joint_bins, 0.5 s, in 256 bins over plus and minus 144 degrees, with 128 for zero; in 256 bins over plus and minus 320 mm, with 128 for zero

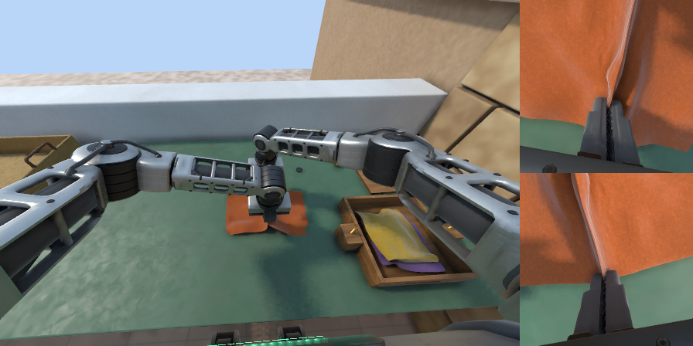R joints 71 11 -95 61 79 -75 -127, 506 -47 43, -2 1 -100, 1 100 0, 2. L joints 72 5 -104 90 64 -74 90, 381 -46 44, 12 0 -99, -1 -100 0, 3. Torso joints 476. Base. Head -4 48. Camera 118 -5 547, 67 -4 -74, -6 -100 0

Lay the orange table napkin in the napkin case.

129 128 128 129 128 127 128 0 129 128 129 129 128 127 128 0 128 128 128 128 128 128
